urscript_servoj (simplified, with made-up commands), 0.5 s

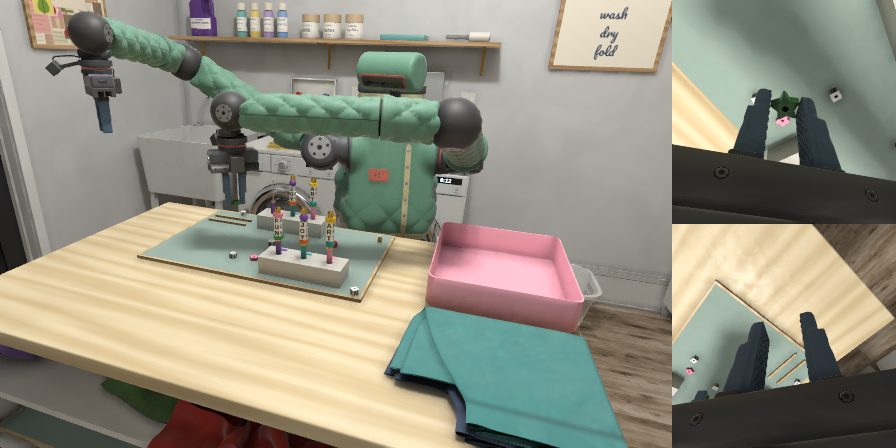R joints 19 121 -11 98 120 -95 52, 519 -738 1150, 0 0 -100, -77 -64 0, 28. L joints 109 -12 -88 83 -72 90 -56, 562 -419 995, 1 0 -100, -48 88 0, 23. Torso joints 479. Camera 1542 -135 1322, -93 -3 -36, -5 100 3
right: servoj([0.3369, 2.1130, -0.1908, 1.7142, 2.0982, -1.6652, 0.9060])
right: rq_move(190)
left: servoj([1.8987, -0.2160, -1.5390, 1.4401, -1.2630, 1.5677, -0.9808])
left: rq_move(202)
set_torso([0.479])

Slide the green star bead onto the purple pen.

right: servoj([0.3355, 2.1125, -0.1903, 1.7128, 2.0979, -1.6650, 0.9052])
left: servoj([1.9937, -0.1397, -1.5004, 1.6700, -1.1587, 1.5364, -0.4851])
left: rq_move(213)
